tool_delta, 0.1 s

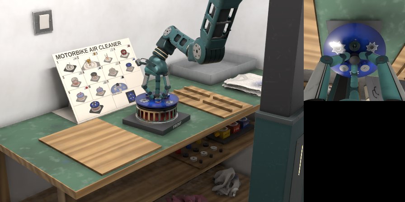R 18 622 1701, 0 100 0, 91 0 41, 28, tips 0 -22 153, 20 12 152, -19 11 152. Base. Camera 1541, 0 36 93, 100 0 0

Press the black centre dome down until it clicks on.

R500500496500500500486t500503499i498499498m503498498 B500500500
